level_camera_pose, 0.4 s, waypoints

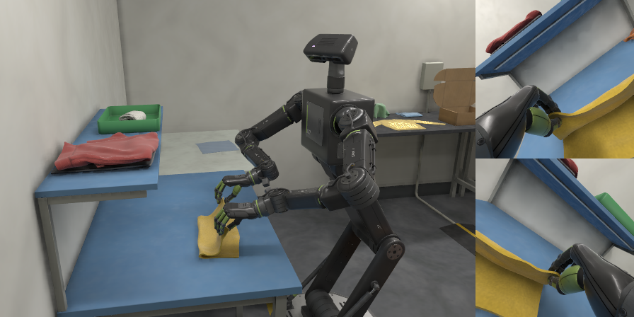R -73 670 1491, -52 85 -8, -85 -53 -7, 2, tips 15 39 124, 21 56 125, 4 56 125, -13 51 122, -28 53 109. L -62 664 1252, -54 84 3, 84 54 3, 2, tips 15 -38 124, 21 -56 125, 4 -55 125, -12 -50 122, -27 -52 109. Base. Camera 1574, 0 31 95, 100 1 0
R482668623448585492415447493002t500500500i500500500m500500500r500500500l500500500 L484666563446584503584554503002t500500500i500500500m500500500r500500500l500500500 B500500500

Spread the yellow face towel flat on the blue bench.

R487676623438578491422437493001i500499500r500501500 L489676563436577503577564503001t500500501i500501500
